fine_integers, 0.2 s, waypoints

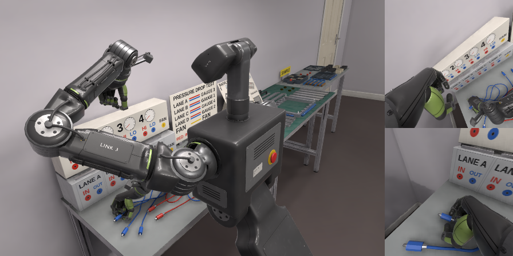R 413 236 -2, -9 47 -88, 98 18 -1, 11, tips 18 28 106, 18 65 107, 7 44 71, -10 40 64, -21 39 58. L 395 158 437, 0 0 -100, -100 0 0, 4, tips 17 -33 106, 18 -61 108, 6 -44 74, -10 -40 66, -22 -39 60. Base. Camera -363 602 738, 63 -66 -42, -74 -67 -6
41315,23614,-239,-17461,-20851,-4353,1115,1765,2845,10641,1759,6537,10749,651,4384,7059,-1009,3986,6402,-2133,3929,5770,39519,15846,43687,22195,-22187,-5,417,1720,-3315,10619,1826,-6098,10780,609,-4366,7430,-1006,-4012,6583,-2164,-3922,5965,0,0,0

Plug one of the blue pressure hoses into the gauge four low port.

41314,23607,-234,-17457,-20846,-4356,1429,1755,2588,10655,1728,6838,10757,652,4354,7415,-1011,4053,6722,-2133,3935,5955,39520,15839,43681,22193,-22184,-5,442,1729,-3339,10587,1796,-6073,10798,603,-4372,7428,-1010,-4016,6566,-2143,-3929,5968,-19,-2,-1
